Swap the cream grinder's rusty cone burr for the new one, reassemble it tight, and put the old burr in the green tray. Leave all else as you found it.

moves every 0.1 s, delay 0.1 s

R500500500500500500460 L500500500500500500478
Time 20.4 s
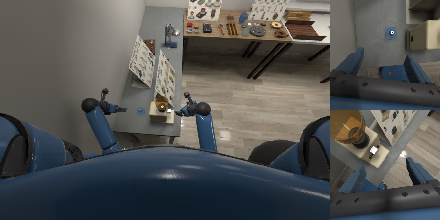C566 R526683334471585544577493563094e554652231 L421684334520591538595491471094e444653244

R495497500501499501460 L503500501501499500500
R487494499501497502460 L508501502503499500500
R475489498502495503500 L515503504507498501500
R464484498504493505500 L522505507510496501500
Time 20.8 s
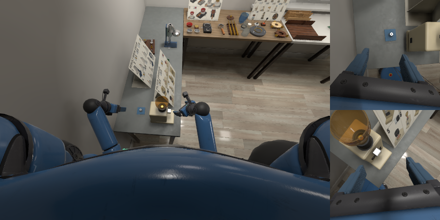C566 R522681333468584544575494566090e554652231 L423684334519589541596492472072e445653242

R456480498504492507460 L527506508513495501500
R452478497504492509460 L531506509514495500500
R452479497504492509468 L531505509514495499500
R454480497503493508500 L528505508513495499500
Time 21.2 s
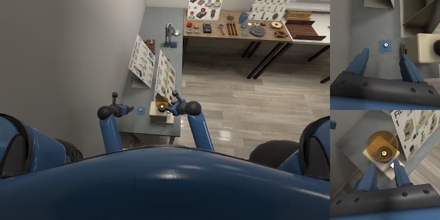C566 R500672332453576545567497574025e555652236 L437687339514579560598499479072e448651227

R463483498503494507500 L522504506511496499500
R475489499502496505500 L515502504508497499500
R486494500501498503500 L508501502
hold
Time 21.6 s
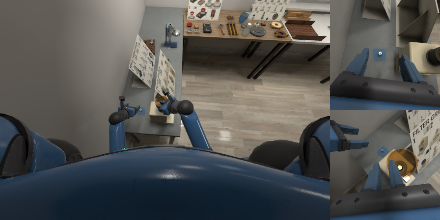C566 R488667332445571544562500578022e554653239 L444688341512571569599500484072e447650221

hold
hold
hold
R497504504
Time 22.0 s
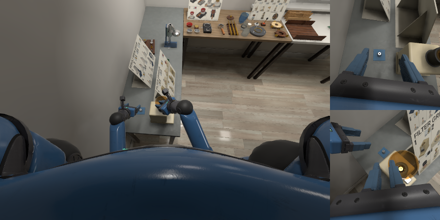C566 R487666332444571544562500578022e554653239 L444688341512571569599500483072e447650221

R493510509
R491518511500501500500
R492523512
R496522508500501500500
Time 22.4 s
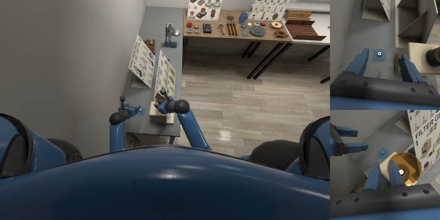C566 R485672336445571544563500578022e553653241 L444688341512571569599500483072e447650221

R499517502
R500514499
R500512499
R500507499
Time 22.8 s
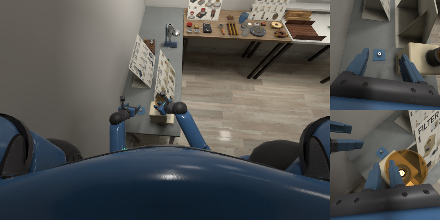C566 R484680337445571545563500578022e553653242 L444688341512571569599500483072e447650221

R500502500
hold
R500499500500500500494
hold
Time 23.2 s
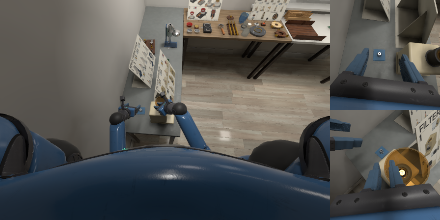C566 R484681337445571545563500577022e553653241 L444689341512571569599500483072e447650221

hold
R500500500500500500494
hold
R500500500500500500496
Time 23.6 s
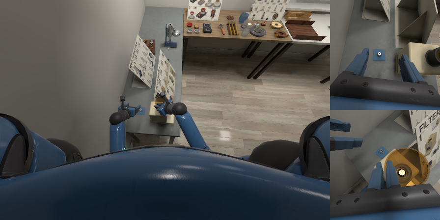C566 R484681337445571545563500578012e553653241 L444688341512571569599500483072e447650221

hold
R500500500500500500497
hold
hold
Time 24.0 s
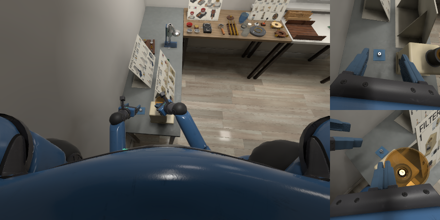C566 R484681337445571545563500578004e553653241 L444688341512571569599500483072e447650221

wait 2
R500492500500500500504 L505500501499501500500
R502485500500501500500 L510501501496503501500
R511484500500503500500 L517502501492506502500
R522486501500504500500 L524503501490508503500
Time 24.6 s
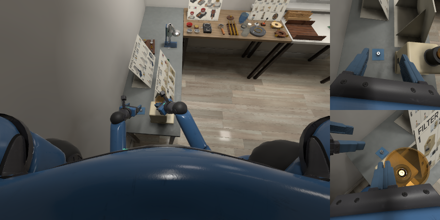C566 R485677337446571545564500577004e553653241 L447689341513574566598500480072e445651224

R536490501500507500500 L528503502489509504500
R546493501500511500500 L530503502487510504500
R551496501500513500500 L530502501487510504500
R553498501500513499500 L530502501487510505500
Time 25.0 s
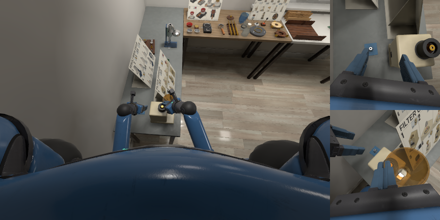C566 R502673337452571552574501568004e555652233 L459690342517585549594501466072e443653236

R553499501500514499500 L530502501487509505500
R553500501500515500500 L529503501487509505500
R554501502501516500500 L529503502487510506500
R554501502501516499500 L529502502488510507500
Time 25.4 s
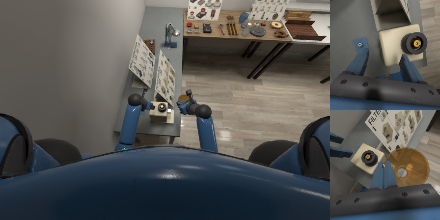C566 R525673338463571561586501551004e553651224 L473692343515594529588501453072e446653252

R551502501500515499500 L530501501488509507500
R546502500500514499500 L529501502488508507500
R534501500500511499500 L527501502489508507500
R522501501500507500500 L524501501490507506500
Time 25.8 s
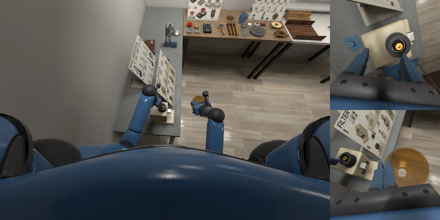C566 R544673338476571567594500533004e549650222 L484692343508599512582501443072e451651263

R511500501500504500500 L518501501493505505500
R503500500 L511500501496503503500
L505499500498501501500
hold
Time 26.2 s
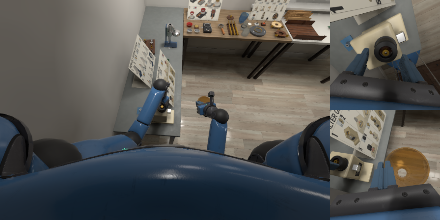C566 R550674338481571568596500526004e548650221 L492693344500600500577500436072e458647273

hold
hold
L500501500500523500500
L500502500500546500500
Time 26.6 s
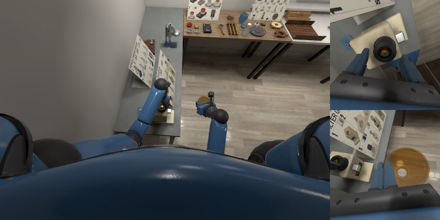C566 R550674338481571568596500526004e548650222 L493693344500600500577500436072e458647273

L500502500500552500500
L500501500500552500500
L499501500500553500500
L499501499500553500500
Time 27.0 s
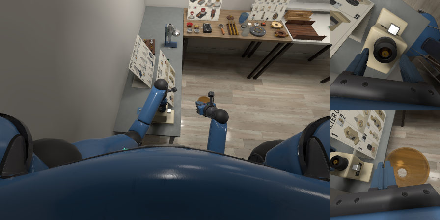C566 R550674338481571568596500526004e548650221 L493694344500600500503500400072e458647273

L500501499500553500500
L500501500500553500500
L500501500500553501500
L500501500500553501500
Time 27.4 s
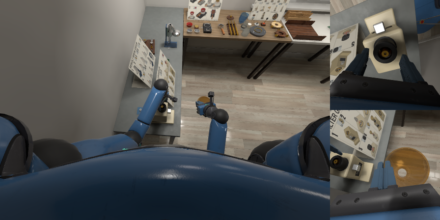C566 R550674338481571568596500526004e548650221 L492694344500600500429500429072e458647273

L500501500500553500500
L500501500500553500500
L500502500500553500500
L500502500500553500500
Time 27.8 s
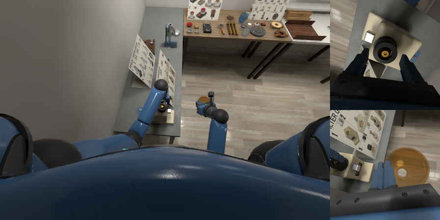C566 R550674338481571568596500526004e548650221 L493695344500600500400500503072e458647273

L500501500500553500500
L500501499500553500500
L500501499500553500500
L500501500500553500500
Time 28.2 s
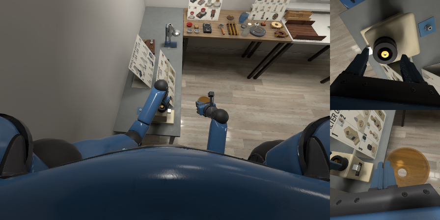C566 R550674338481571568596500526004e548650221 L493696344500600500427500568072e458647273

L500501500500553500500
L499501500500553500500
L499502500500553500500
L500502500501553500500
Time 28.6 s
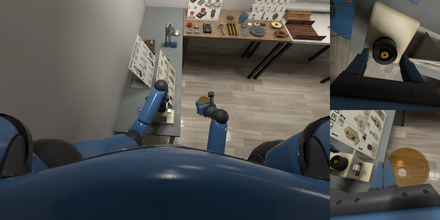C566 R550674338481571568596500526004e548650221 L492696344500600500499500600072e458647273

L500501500501553500500
L500502499500549501500
L500507499500530501500
L500513500500510500500
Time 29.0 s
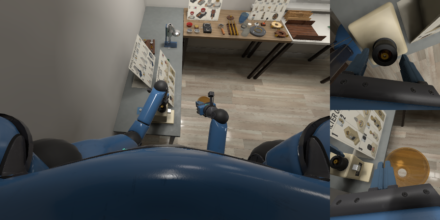C566 R550674338481571568596500526004e548650221 L492697344500600500571500571072e458647272

L500516500
L500514500
L500508500
hold
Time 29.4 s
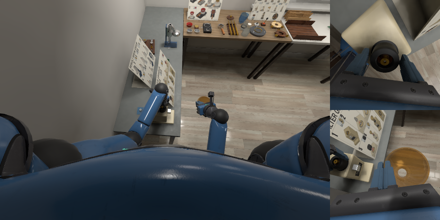C566 R550674338481571568596500526004e548650221 L492703344500600500577500564072e458647272

hold
L500499499500500500476
hold
L500500500
hold
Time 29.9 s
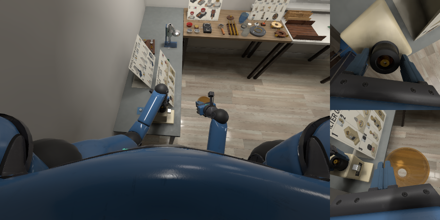C566 R550674338481571568596500526004e548650221 L492704344500600500577500564068e458647272

hold
hold
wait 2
L500499500500477500500
L500499501500455500500
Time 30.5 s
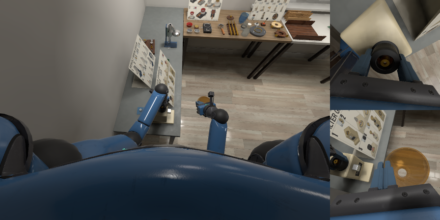C566 R550674338481571568596500526004e548650222 L492704344500600500577500564058e458647272

L500498500500448500500
L500498500500447500500
L500497500500447500500
L500497500501447500500
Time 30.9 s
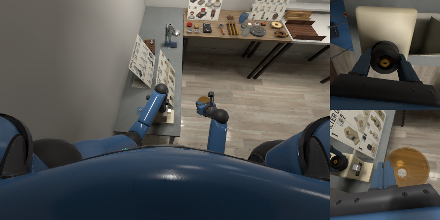C566 R550674338481571568596500526004e548650221 L492704344500600500512500599058e458647272

L500497500501447500500
L500497500500447500500
L500497500501447500500
L500497500500447500500
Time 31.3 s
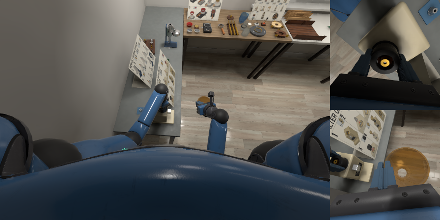C566 R550674338481571568596500526004e548650221 L492704344500600500429500570058e458647272

L500497500500447500500
L500497500500447500500
L500497500500447500500
L500497500500447500500
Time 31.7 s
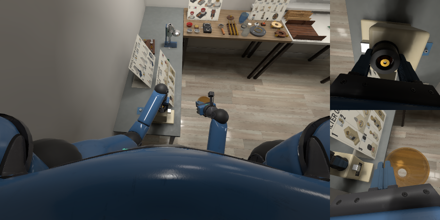C566 R550674338481571568596500526004e548650221 L492704344500600500400500496058e458647272

L500497500500447500500
L500497500500447500500
L500497500500447500500
L500497500500447500500
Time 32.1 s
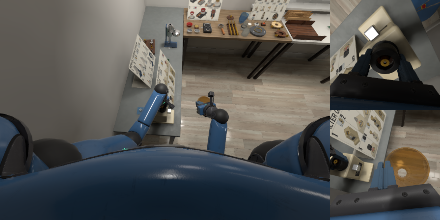C566 R550674338481571568596500526004e548650221 L492704344500600500427500432058e458647272

L500497500500447500500
L500497500500447500500
L500497500500447500500
L500497500500447500500
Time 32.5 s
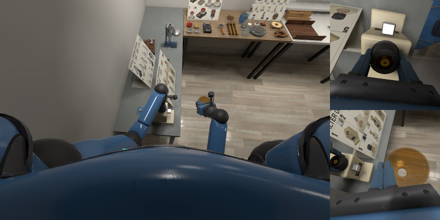C566 R550674338481571568596500526004e548650221 L492704344500600500499500400058e458647272

L500497500500447500500
L500497500500451500500
L500497500500470500500
L500497500500490500500
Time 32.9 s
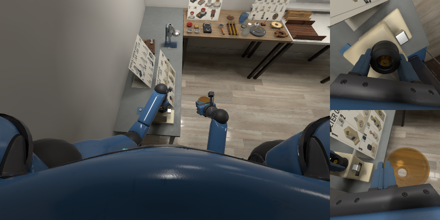C566 R550674338481571568596500526004e548650221 L492704344500600500571500429058e458648272

hold
hold
L500497500500500500513
hold
hold
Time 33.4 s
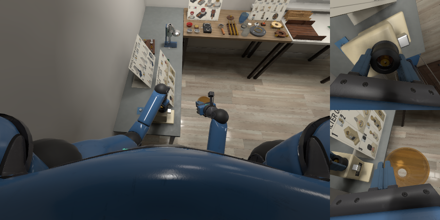C566 R550674338481571568596500526004e548650221 L492704344500600500577500436058e458647272

hold
L500501499500504500500
L500501500500523500500
L500501500500543500500
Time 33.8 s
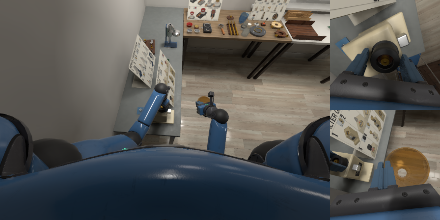C566 R550674338481571568596500526004e548650221 L493703344500600500572500430071e458647272

L500500500500551500500
L499500499500553500500
L499500499500553500500
L500500499500553501500
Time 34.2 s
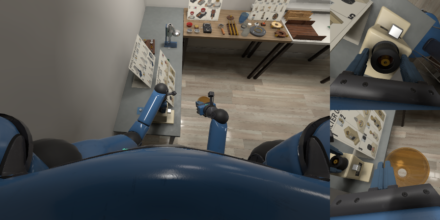C566 R550674338481571568596500526004e548650221 L492703344500600500512500401071e458647272

L500500500500553501500
L500500500500553500500
L500500500500553500500
L500500500500553500500
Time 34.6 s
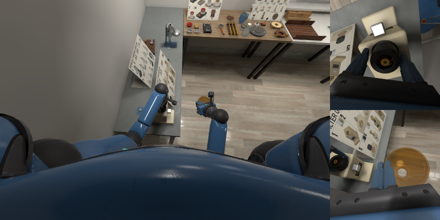C566 R550674338481571568596500526004e548650221 L492703344500600500436500423071e458647272

L500500500500553500500
L500500500500553500500
L500500500500553501500
L500499500500553501500
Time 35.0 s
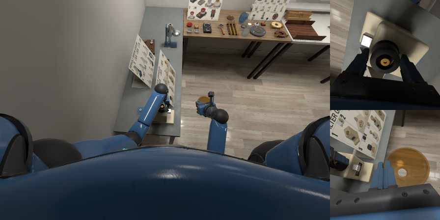C566 R550674338481571568596500526004e548650221 L492703344500600500400500494071e458648272

L500499499500553500500
L500500500500553500500
L500500500500553500500
L500500500500553500500
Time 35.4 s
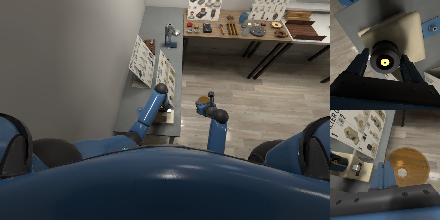C566 R550674338481571568596500526004e548650221 L492703344500600500427500569071e458648272

L500500500500553500500
L500500500500553501500
L500500500500553501500
L500500499500553500500
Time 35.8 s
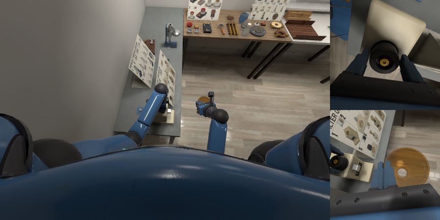C566 R550674338481571568596500526004e548650221 L493704344500600500510500599071e458647272

L500500499500553500500
L499500500500549500500
L500500500500530500500
L500500500500510500500
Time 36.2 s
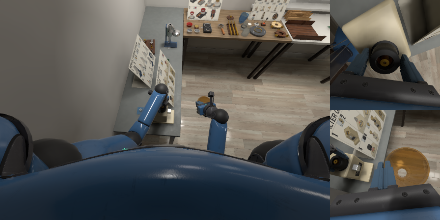C566 R550674338481571568596500526004e548650221 L492704344500600500571500570071e458647272

hold
L500499500500500500476
hold
hold
hold
